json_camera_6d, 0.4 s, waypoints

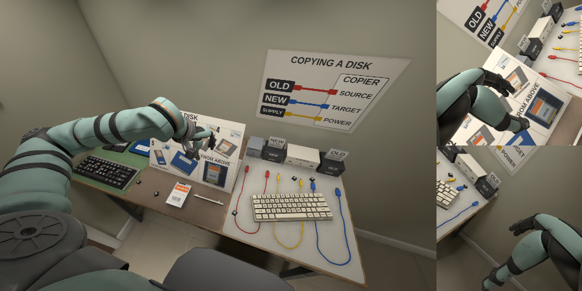R 549 237 289, 2 68 73, 32 -70 64, 81, tips 13 -10 103, 18 89 104, 3 90 105. L -43 18 494, 2 68 73, -62 58 -53, 48, tips 13 -8 105, 20 -66 105, 5 -70 105. Base. Head 19 43. Camera 628, -2 -68 -73
{"right": {"position": [0.549, 0.237, 0.289], "rotation": [-0.949, -0.217, 0.231, 0.316, -0.698, 0.643], "gripper": 0.081, "thumb": [0.013, -0.010, 0.103], "index": [0.018, 0.089, 0.104], "middle": [0.003, 0.090, 0.105]}, "left": {"position": [-0.043, 0.018, 0.494], "rotation": [0.783, 0.443, -0.437, -0.622, 0.579, -0.528], "gripper": 0.048, "thumb": [0.013, -0.008, 0.105], "index": [0.020, -0.066, 0.105], "middle": [0.005, -0.070, 0.105]}, "base": [0.000, 0.000, 0.000], "head": [0.323, 0.754]}

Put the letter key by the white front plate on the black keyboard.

{"right": {"position": [0.549, 0.237, 0.289], "rotation": [-0.948, -0.217, 0.231, 0.316, -0.699, 0.642], "gripper": 0.081, "thumb": [0.013, -0.010, 0.103], "index": [0.018, 0.089, 0.104], "middle": [0.003, 0.090, 0.105]}, "left": {"position": [0.000, 0.094, 0.521], "rotation": [0.356, 0.677, -0.645, -0.934, 0.273, -0.230], "gripper": 0.029, "thumb": [0.013, -0.018, 0.105], "index": [0.020, -0.058, 0.105], "middle": [0.005, -0.059, 0.105]}, "base": [0.000, 0.000, 0.000], "head": [0.323, 0.754]}
